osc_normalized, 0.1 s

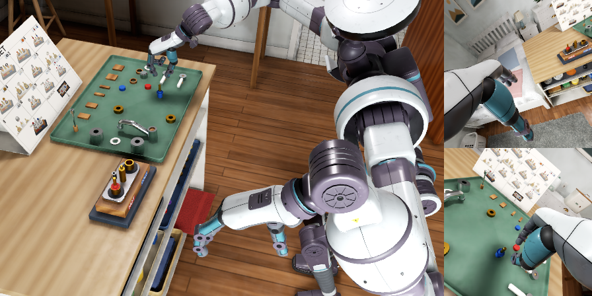R 755 -260 940, 6 0 -100, 100 3 6, 11, tips 21 35 153, 23 80 155, 9 54 93. L 451 679 1228, 1 0 -100, -100 0 -1, 119, tips 21 14 152, 30 -130 154, 6 -130 154. Camera 505 1171 1927, 0 -73 -68, -100 -6 6

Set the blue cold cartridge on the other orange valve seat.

[0.001, 0.017, -0.012, 0.007, 0.002, -0.007, 0.81, 0.000, 0.000, 0.000, 0.000, 0.000, 0.000, 0.000, 0.000, 0.000, 0.000, 0.000, 0.000, 0.000, 0.000, 0.000, -1.00, 0.000, 0.000, 0.000, 0.000, 0.000, 0.000, 0.000, 0.000, 0.000]
